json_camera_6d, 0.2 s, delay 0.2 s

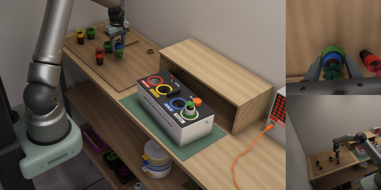R -120 -238 1615, 0 78 63, -80 38 -47, 48. Base. Camera 921, 0 -78 -63
{"arm": {"position": [-0.120, -0.238, 1.615], "rotation": [0.600, 0.505, -0.620, -0.800, 0.379, -0.465], "gripper": 0.048}, "base": [0.000, 0.000, 0.000]}

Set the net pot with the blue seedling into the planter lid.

{"arm": {"position": [-0.097, -0.228, 1.522], "rotation": [0.599, 0.506, -0.620, -0.801, 0.378, -0.465], "gripper": 0.046}, "base": [0.000, 0.000, 0.000]}
